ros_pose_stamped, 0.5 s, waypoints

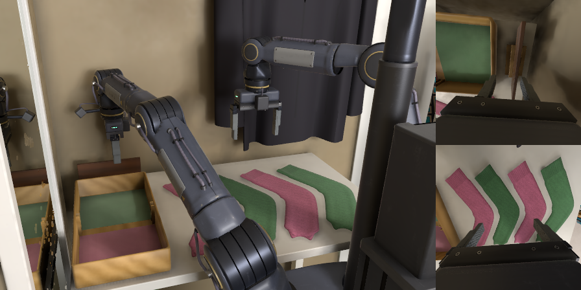R 445 19 202, 0 0 -100, 0 -100 0, 110. L 621 389 104, -1 0 -100, 100 0 -1, 53. Base. Camera -502 424 580, 88 -28 -38, -30 -95 1
right_pose: {position: {x: 0.4451, y: 0.0188, z: 0.2016}, orientation: {x: 1.000, y: 0.000, z: -0.001, w: 0.001}}
right_gripper: {position: 0.1100}
left_pose: {position: {x: 0.6207, y: 0.3888, z: 0.1042}, orientation: {x: -0.708, y: -0.706, z: 0.002, w: 0.004}}
left_gripper: {position: 0.0533}
base: {forward: 0.0000, left: 0.0000, turn_left: 0.000}

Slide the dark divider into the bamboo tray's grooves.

right_pose: {position: {x: 0.4452, y: 0.0189, z: 0.2015}, orientation: {x: 1.000, y: 0.000, z: -0.002, w: 0.001}}
left_pose: {position: {x: 0.6400, y: 0.3837, z: 0.0584}, orientation: {x: -0.709, y: -0.706, z: 0.001, w: 0.003}}
left_gripper: {position: 0.0360}
base: {forward: -0.0002, left: -0.0002, turn_left: 0.000}
